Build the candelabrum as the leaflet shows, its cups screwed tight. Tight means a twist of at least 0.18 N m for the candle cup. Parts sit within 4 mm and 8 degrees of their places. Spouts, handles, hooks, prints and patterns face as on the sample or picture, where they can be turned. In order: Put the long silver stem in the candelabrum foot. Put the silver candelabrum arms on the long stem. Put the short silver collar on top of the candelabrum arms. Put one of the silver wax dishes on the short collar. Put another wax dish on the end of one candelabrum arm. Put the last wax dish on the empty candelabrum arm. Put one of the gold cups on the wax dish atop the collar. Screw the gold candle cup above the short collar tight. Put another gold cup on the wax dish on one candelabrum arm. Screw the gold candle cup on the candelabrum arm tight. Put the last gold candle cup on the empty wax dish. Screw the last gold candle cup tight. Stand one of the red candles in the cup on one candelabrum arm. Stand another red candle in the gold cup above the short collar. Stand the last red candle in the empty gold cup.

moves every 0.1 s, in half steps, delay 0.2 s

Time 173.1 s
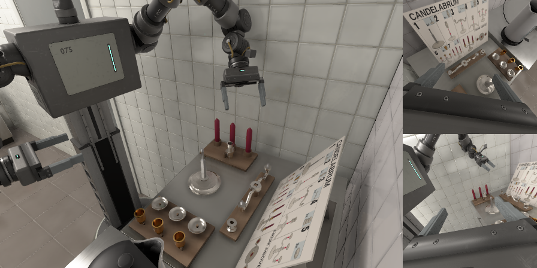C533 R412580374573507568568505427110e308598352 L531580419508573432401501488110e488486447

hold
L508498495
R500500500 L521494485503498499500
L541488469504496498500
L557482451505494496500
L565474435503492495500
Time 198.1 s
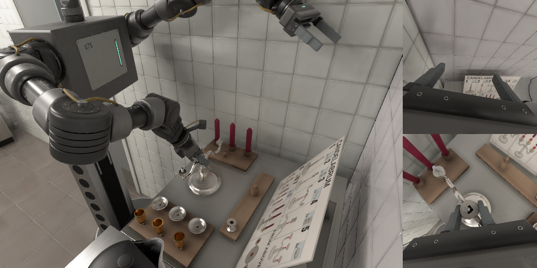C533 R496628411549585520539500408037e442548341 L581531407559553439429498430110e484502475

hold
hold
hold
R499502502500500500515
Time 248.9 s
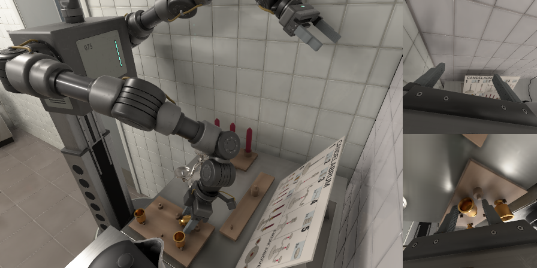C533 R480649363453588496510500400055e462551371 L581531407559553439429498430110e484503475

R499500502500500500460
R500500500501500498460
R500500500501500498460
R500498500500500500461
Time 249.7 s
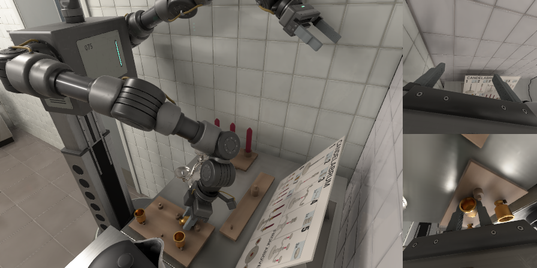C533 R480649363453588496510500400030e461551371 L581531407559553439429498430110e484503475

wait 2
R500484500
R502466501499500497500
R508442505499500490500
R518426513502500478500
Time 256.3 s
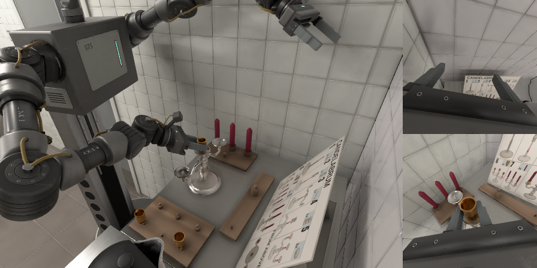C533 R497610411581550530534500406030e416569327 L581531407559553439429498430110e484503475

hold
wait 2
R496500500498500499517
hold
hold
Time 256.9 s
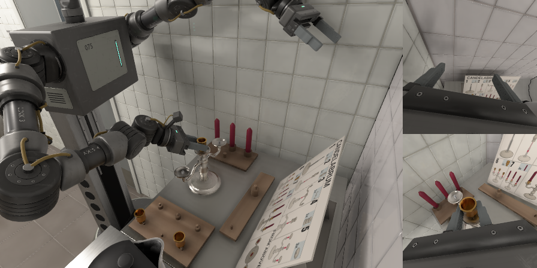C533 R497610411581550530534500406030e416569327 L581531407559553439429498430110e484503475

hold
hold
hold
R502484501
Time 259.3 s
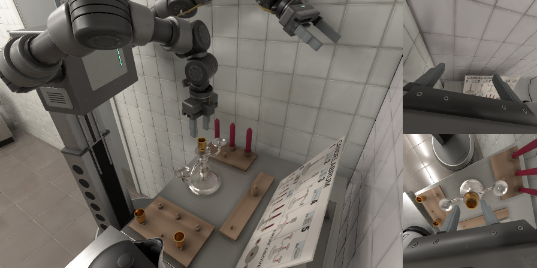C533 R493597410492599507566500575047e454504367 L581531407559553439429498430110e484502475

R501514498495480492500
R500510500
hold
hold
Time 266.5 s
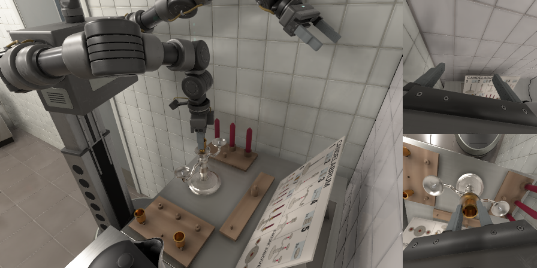C533 R494609410500600500509500600031e458519365 L581531407559553439429498430110e484503475

R500498500500500500500
R500498500500492500500
R502500501500450500500e500484507
R499500502500406500500
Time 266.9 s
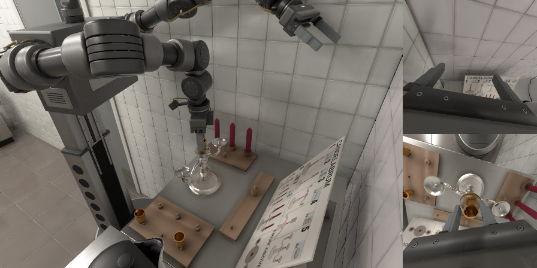C533 R494609410500600500508500600041e458519365 L581531407559553439429498430110e484503475

R500500500500382500500
R498500499500376500500e498474511
R500500500500376500500
R500498500498374499500
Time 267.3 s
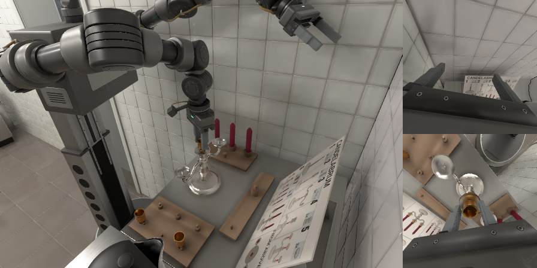C533 R494609410500600501446499584041e458516366 L581531407559553439429498430110e484502475

R499498502500376500500e498472515
R500498500500374500500
R500500500500376500500
R499500502500376500500
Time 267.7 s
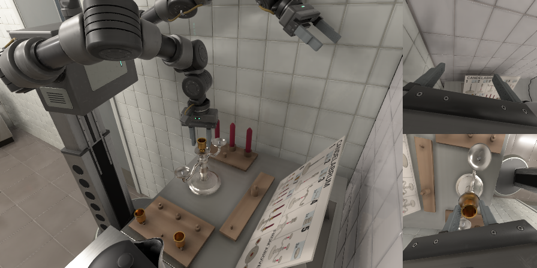C533 R494609410500600500401500512041e458510369 L581531407559553439429498430110e484503475

R500500500500376500500e498474518
R501498498500376500500e497484508
R500500500500376500500
R499500502500376500500e499502497
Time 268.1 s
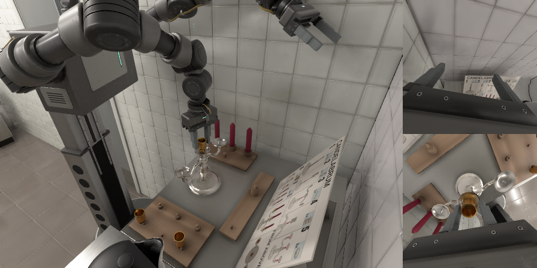C533 R494609410500600500428500431041e457505373 L581531407559553439429498430110e484503475

R500498500500376500500
R498500499500376500500e499504494
R500500500500376500500
R499500502500374500500e500506496
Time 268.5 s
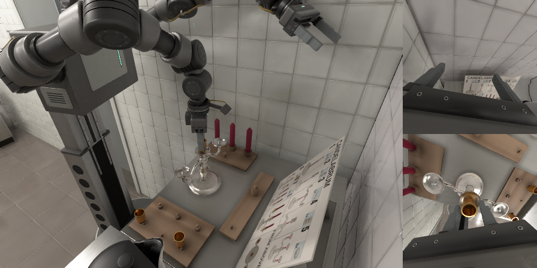C533 R494609410500600500507500400041e457505373 L581531407559553439429498430110e484503475

R500498500500376500500
R498500499500376500500e500504493
R500500500500376500500
R500500500500376500500e500504496
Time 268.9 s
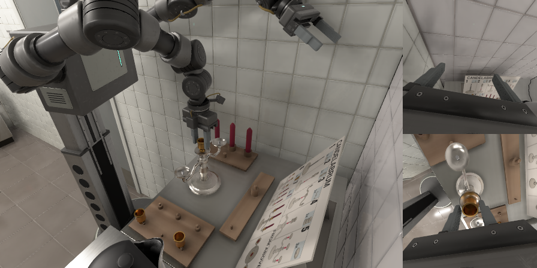C533 R494609410500600500581500442041e457505373 L581531407559553439429498430110e484503475

R500500500500374500500
R500500500500376500500e499504497
R500500500500376500500
R499500502500384500500
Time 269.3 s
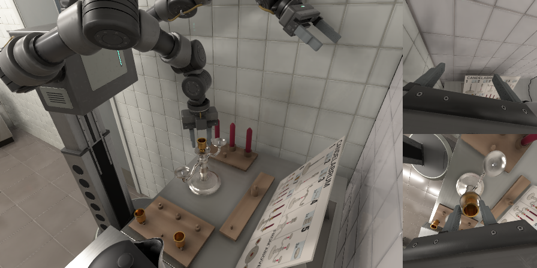C533 R494609410500600500597500526041e457505373 L581531407559553439429498430110e484502475

R499498502500424500500
R497500501499468502500
hold
R501500498
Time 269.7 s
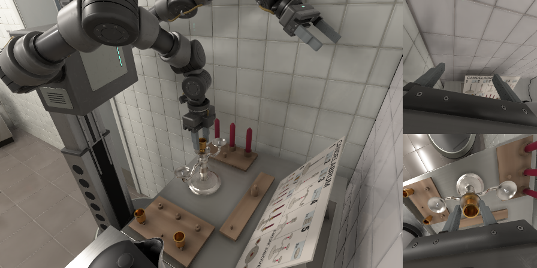C533 R494609410500600500562500579041e457503374 L581531407559553439429498430110e484503475

hold
R500500500500502500460
R500500500500500500460
R499498502501500498460
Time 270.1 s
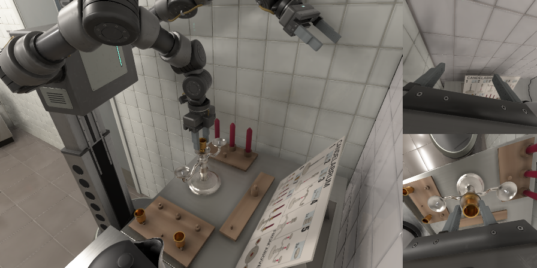C533 R494609410500600500560500580041e457503375 L581531407559553439429498430110e484503475

hold
R497498498500526500500
R497498498500570500500
R497500498500604500500
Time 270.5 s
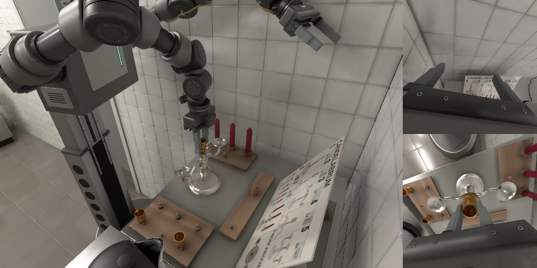C533 R494609410500600500560500580031e457503375 L581531407559553439429498430110e484503475

R497500498500618500500
R497500498500620500500
R497500498500620500500
R497500498500618500500
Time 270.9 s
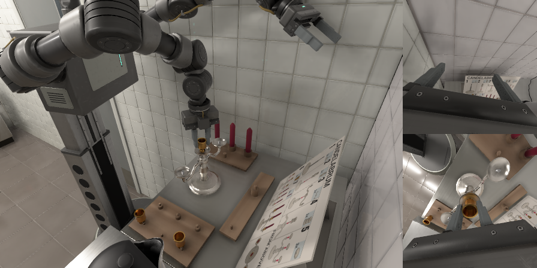C533 R494609410500600500595500531031e457507372 L581531407559553439429498430110e484503475

R497498498500620500500
R495498497500620500500
R495498497500620500500e500520488
R495498497500620500500
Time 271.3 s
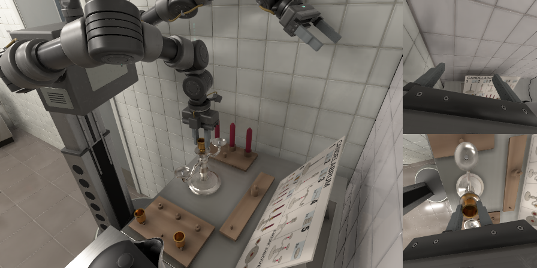C533 R495609410500600500581500441031e458512369 L581531407559553439429498430110e484503475

R495498497500622500500
R495500497500620500500e500512493
R494500498500620500500e500498500
R494500498500620500500
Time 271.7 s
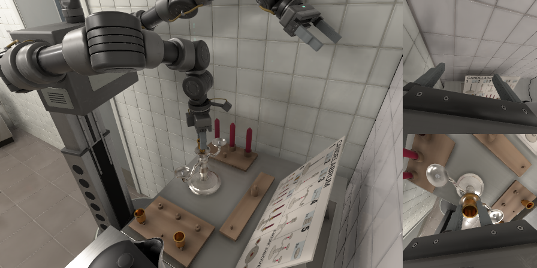C533 R495609410500600500510500401031e458517366 L581531407559553439429498430110e484503475

R494500498500620500500e498496499
R494500498500620500500
R496500500500620500500e500500500
R496500500500618500500e500498500
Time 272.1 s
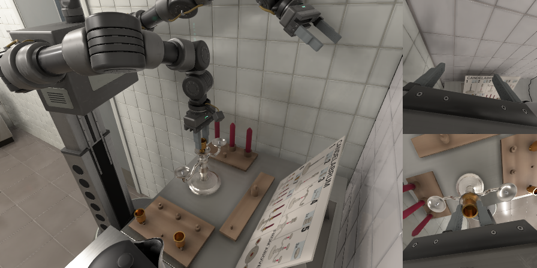C533 R495609410500600500433500426031e458517366 L581531407559553439429498430110e484503475

R496500500500620500500
R496500500500620500500e498496499
R496498500500620500500
R496498500500620500500e498496499
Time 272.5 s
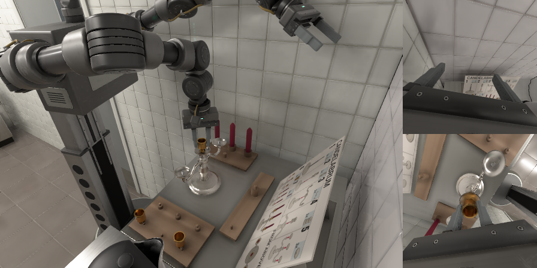C533 R494609410500600500401500489031e458517366 L581531407559553439429498430110e484502475

R496498500500620500500e500500500
R497498501500620500500e499502497
R497498501500620500500e500500500
R498498499500620500500e500500500
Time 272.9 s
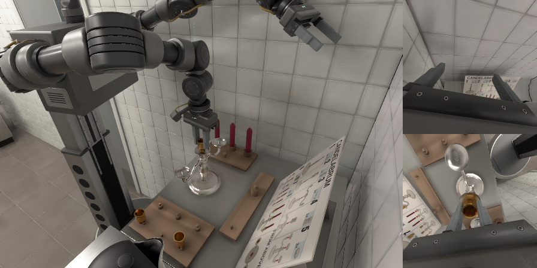C533 R494610410500600500433500574031e458517366 L581531407559553439429498430110e484503475

R498498499500620500500
R498498499500596500500e500512496
R498498499500552500500
hold
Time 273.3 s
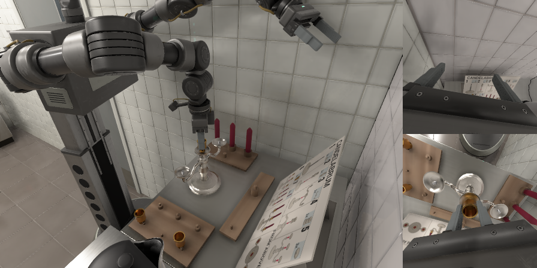C533 R494610410500600500509500600031e458518366 L581531407559553439429498430110e484503475

hold
hold
R497498498500500500511
hold
hold
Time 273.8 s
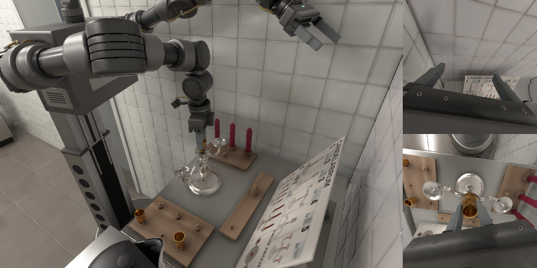C533 R494610410500600500522500597031e458519366 L581531407559553439429498430110e484503475

R500500500
R502500501500474500500
R501500503500430500500
R499500502500396500500e499478509
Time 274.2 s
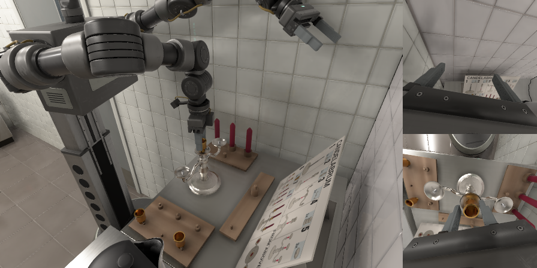C533 R494609410500600500523500597042e458519365 L581531407559553439429498430110e484503475

R498500499500384500500
R500498500500382500500
R500500500500380500500e498476511
R500500500500380500500
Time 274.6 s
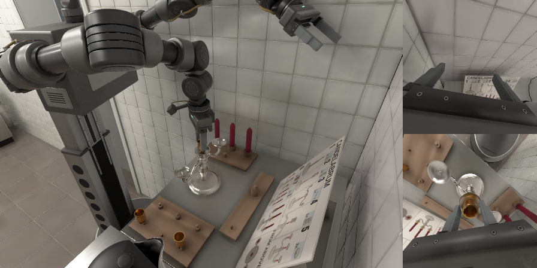C533 R494609410500600500461500592042e458515367 L581531407559553439429498430110e484503475

R500500500500382500500
R499498502500382500500e499476513
R500500500500382500500
R500498500500382500500e498472518
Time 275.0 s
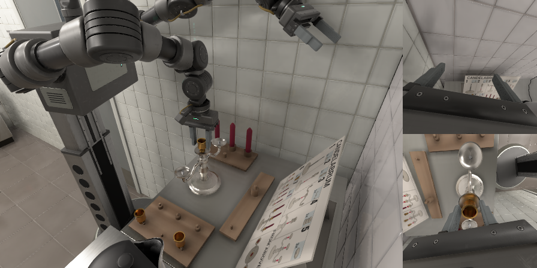C533 R494610410500600500409500542042e458511369 L581531407559553439429498430110e484503475

R500500500500384500500
R500498500500382500500
R500500500500382500500e500494504
R500500500500380500500e499500497
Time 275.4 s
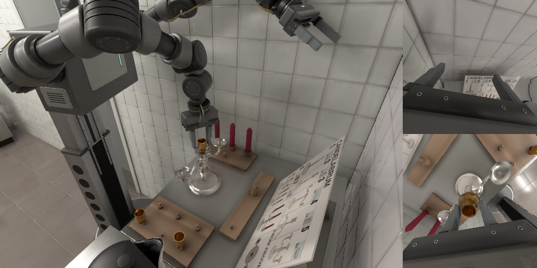C533 R494609410500600500408500461042e458506373 L581531407559553439429498430110e484503475

R500500500500382500500e499504494
R500500500500382500500
R499500502500382500500e499500497
R499498502500382500500
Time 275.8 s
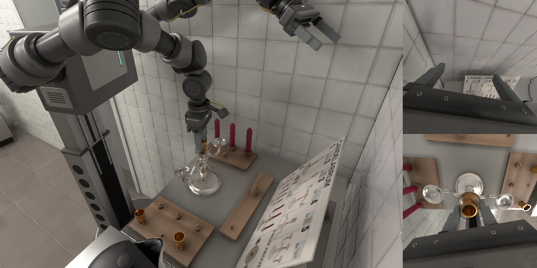C533 R494609410500600500478500403042e457505373 L581531407559553439429498430110e484503475

R500500500500382500500e499502494
R500500500500382500500
R498500499500382500500e499504494
R500498500500382500500
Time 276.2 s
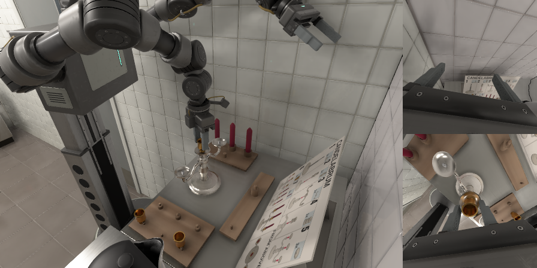C533 R494609410500600500557500418042e457505373 L581531407559553439429498430110e484502475

R500500500500382500500e500504496
R500498500500380500500
R497500501500382500500e500506496
R500500500500382500500
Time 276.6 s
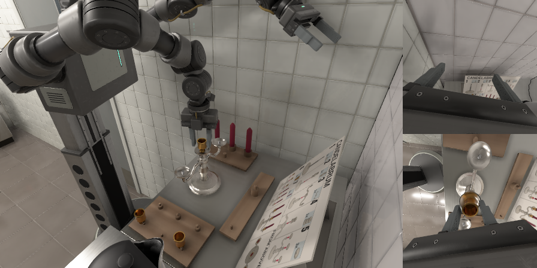C533 R494609410500600500599500488042e457505373 L581531407559553439429498430110e484503475

R500500500500382500500
R500498500500408500500
R499500502499452502500
hold
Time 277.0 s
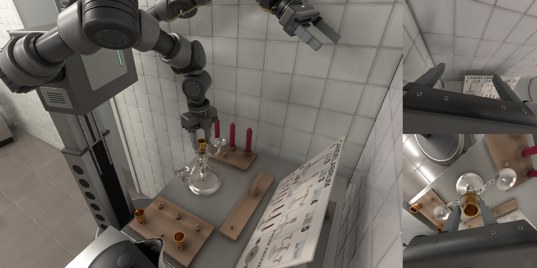C533 R494609410501600500575499566042e457504374 L581531407559553439429498430110e484503475

hold
hold
R498500499500500500460
R498500499500500500460
R500498500500500500460
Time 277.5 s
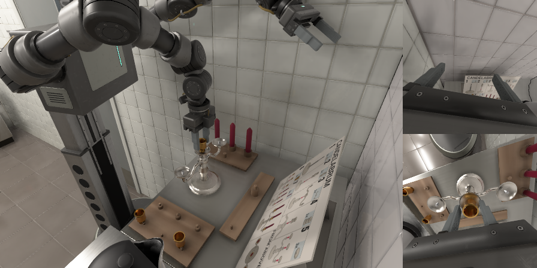C533 R494609410500600500560500580042e457503375 L581531407559553439429498430110e484503475

R500498500500500500460
hold
hold
R497498498500508500500
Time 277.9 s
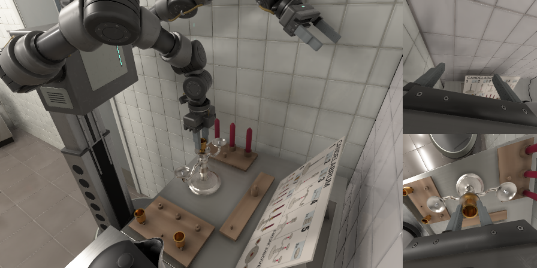C533 R494610410500600500559500580032e457503375 L581531407559553439429498430110e484503475

R497498498500548500500
R497500498500590500500
R497500498500614500500
R498500496500620500500
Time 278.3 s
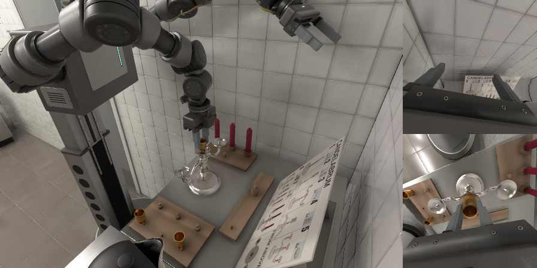C533 R494610410500600500569500572031e457504374 L581531407559553439429498430110e484503475

R498500496500618500500
R498500496500620500500
R497500498500620500500
R495500497500620500500
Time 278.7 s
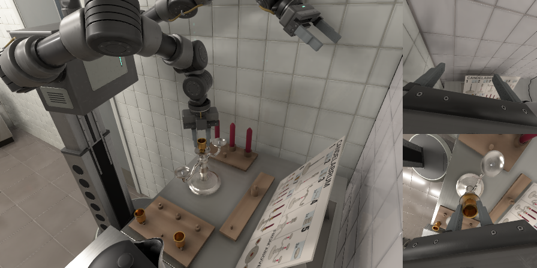C533 R494610410500600500600500500031e458509371 L581531407559553439429498430110e484503475

R495500497500620500500e500518488
R495500497500620500500
R495500497500622500500
R495500497500620500500
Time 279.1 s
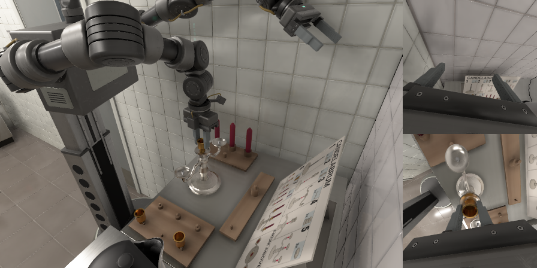C533 R495610410500600500568500426031e458513368 L581531407559553439429498430110e484502475

R495500497500620500500e499508494
R494500498500620500500e498496499
R494500498500622500500
R494500498500620500500e500500500
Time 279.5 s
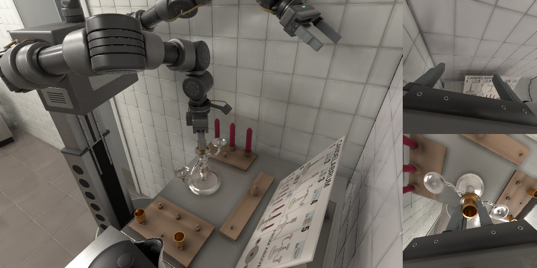C533 R495610410500600500490500400031e458517366 L581531407559553439429498430110e484502475

R494500498500620500500
R496500500500620500500e501498503
R496500500500620500500e500500500
R496500500500620500500e500500500
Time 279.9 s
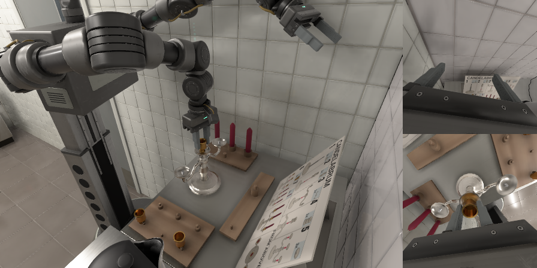C533 R495610410500600500419500441031e458517366 L581531407559553439429498430110e484503475

R496500500500618500500e498496499
R496500500500614500500
R496498500500590500500
R496498500500562500500e501508498
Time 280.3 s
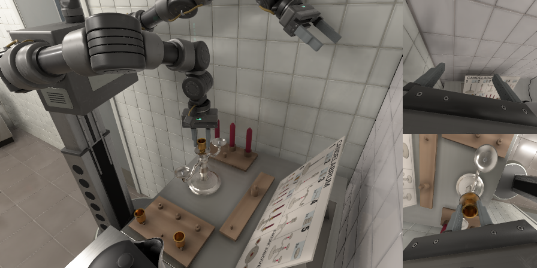C533 R494610410500600500402500520031e458517366 L581531407559553439429498430110e484503475

R497498501500544500500e499492502
R497498501500540500500e498482503
R497498501500542500500
R497498501500546500500
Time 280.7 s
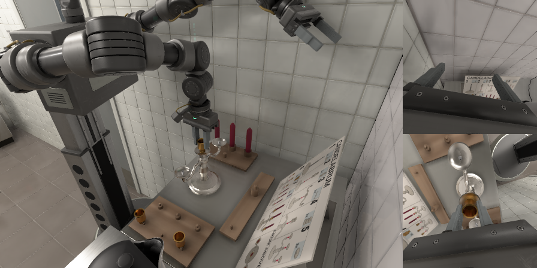C533 R494610410500600500424500565031e458518366 L581531407559553439429498430110e484503475

R497498501500572500500
R497500501500600500500e500500500
R498500499500614500500e498496499
R498500499500610500500
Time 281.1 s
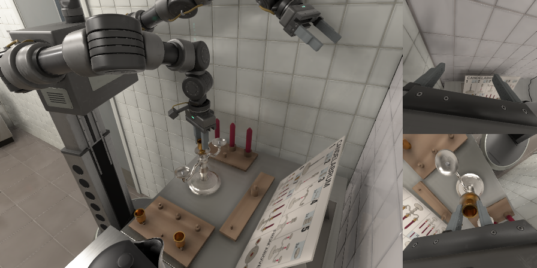C533 R494610410500600500452500588031e458518366 L581531407559553439429498430110e484503475

R498498499500572500500
hold
hold
hold
